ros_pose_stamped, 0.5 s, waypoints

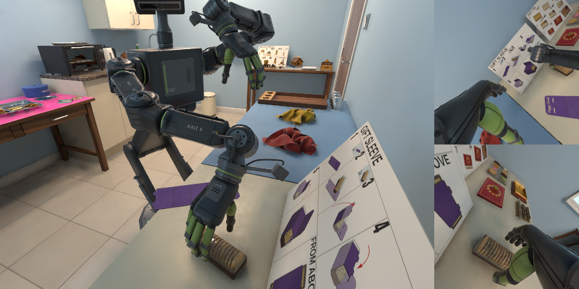R 652 -334 829, -1 0 -100, 9 -100 0, 74, tips 15 2 125, 21 92 126, 4 91 125, -12 91 122, -28 93 108. L 466 -49 1104, 0 0 -100, -100 0 0, 96, tips 15 12 123, 21 -106 124, 4 -106 125, -13 -107 122, -28 -104 102. Base. Camera 893 -571 1232, -63 63 -45, 71 70 -2
right_pose: {position: {x: 0.6517, y: -0.3343, z: 0.8294}, orientation: {x: -0.999, y: -0.047, z: 0.004, w: 0.001}}
right_gripper: {position: 0.0743}
right_thumb: {thumb_x: 0.0151, thumb_y: 0.0022, thumb_z: 0.1245}
right_index: {index_x: 0.0209, index_y: 0.0916, index_z: 0.1256}
right_middle: {middle_x: 0.0041, middle_y: 0.0915, middle_z: 0.1252}
right_ring: {ring_x: -0.0124, ring_y: 0.0913, ring_z: 0.1216}
right_little: {little_x: -0.0279, little_y: 0.0925, little_z: 0.1079}
left_pose: {position: {x: 0.4660, y: -0.0491, z: 1.1037}, orientation: {x: -0.707, y: 0.707, z: 0.001, w: 0.000}}
left_gripper: {position: 0.0960}
left_thumb: {thumb_x: 0.0150, thumb_y: 0.0120, thumb_z: 0.1231}
left_index: {index_x: 0.0211, index_y: -0.1056, index_z: 0.1242}
left_middle: {middle_x: 0.0040, middle_y: -0.1062, middle_z: 0.1253}
left_ring: {ring_x: -0.0126, ring_y: -0.1069, ring_z: 0.1215}
left_little: {little_x: -0.0282, little_y: -0.1044, little_z: 0.1022}
base: {forward: 0.0000, left: 0.0000, turn_left: 0.000}

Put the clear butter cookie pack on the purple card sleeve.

right_pose: {position: {x: 0.6516, y: -0.3345, z: 0.8194}, orientation: {x: -0.999, y: -0.046, z: 0.004, w: 0.001}}
right_gripper: {position: 0.0717}
right_thumb: {thumb_x: 0.0152, thumb_y: 0.0035, thumb_z: 0.1242}
right_index: {index_x: 0.0209, index_y: 0.0905, index_z: 0.1252}
right_middle: {middle_x: 0.0041, middle_y: 0.0904, middle_z: 0.1252}
right_ring: {ring_x: -0.0124, ring_y: 0.0905, ring_z: 0.1216}
right_little: {little_x: -0.0279, little_y: 0.0926, little_z: 0.1079}
left_pose: {position: {x: 0.4660, y: -0.0490, z: 1.1037}, orientation: {x: -0.707, y: 0.707, z: 0.001, w: 0.000}}
base: {forward: -0.0002, left: -0.0001, turn_left: 0.000}
